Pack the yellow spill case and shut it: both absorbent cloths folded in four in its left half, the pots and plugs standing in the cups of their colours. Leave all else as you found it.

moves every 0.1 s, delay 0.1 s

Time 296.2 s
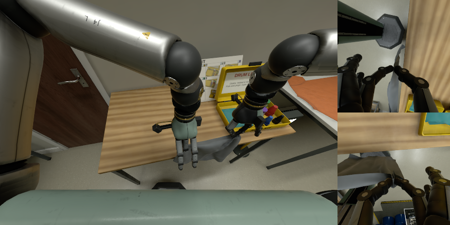C553 R568607307504598483598500521000t500489645i523577645m500507646r477579645e621508279 L512605295503598482486518597000t500509645i523423645m500492647r477422645e438510315 E500552

R494531527503500500500e492523529 L492532524503500500500
R492527533503500501500e489520528 L492528530503500500500
R491526535503500501500e489523527 L492527533503500500500
R491526535503500501500e487523526 L492527533503500500500e502512505
R492526535504500501500e485520524 L492526532504500500500
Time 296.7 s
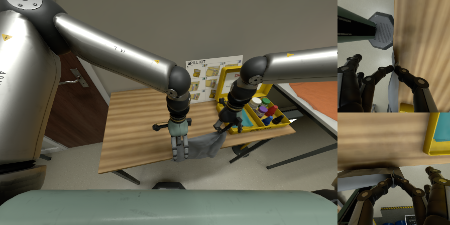C553 R565625323503599487598500521000t500489645i523577645m500507646r477579645e616520294 L509623310502599486486514598000t500509645i523423645m500492647r477422645e439520320 E500552

R491526535504500500500e486525524 L492526533504500500500
R491526535504500500500 L491526533503500501500
R491525536503500501500 L491525534503500501500
R491521538503500501500 L491522535503500500500
R490518539503500500500e480522519 L491519536503500500500
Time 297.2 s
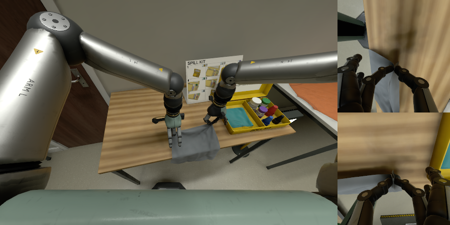C553 R561641345502600492598500521000t500489645i523577645m500507646r477579645e605533309 L504639331501600492486508599000t500509645i523423645m500492647r477422645e441529323 E500552

R489515540503500500500 L491516538503500500500
R490515540503500501500 L491514538503500500500
R490514541503500501500 L491513539503500500500
R490514541503500500500 L491514539503500501500
R491513540503500500500 L491513538503500501500
